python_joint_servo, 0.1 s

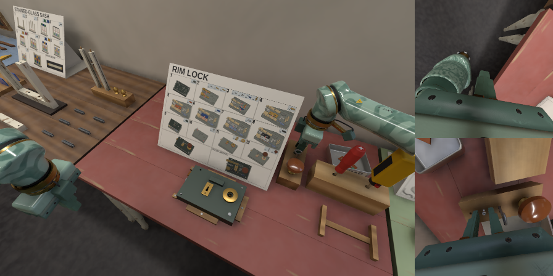R joints 74 44 -75 74 -133 95 117, 571 -309 60, 3 6 -100, -89 45 0, 22. L joints 76 77 -87 129 -135 93 -77, 358 332 98, 0 0 -100, 98 -21 0, 0. Torso joints 291. Base. Head 0 48. Camera 164 0 565, 67 0 -74, 0 -100 0
right.servo_j([1.292, 0.764, -1.302, 1.300, -2.323, 1.661, 2.046])
right.gripper.move(0.022)
left.servo_j([1.328, 1.352, -1.518, 2.253, -2.348, 1.627, -1.342])
left.gripper.move(0.000)
torso.move(0.291)
base.move(0.000, 0.000, 0.000)
head.move(0.000, 0.838)

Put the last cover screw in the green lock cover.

right.servo_j([1.288, 0.762, -1.302, 1.295, -2.323, 1.657, 2.045])
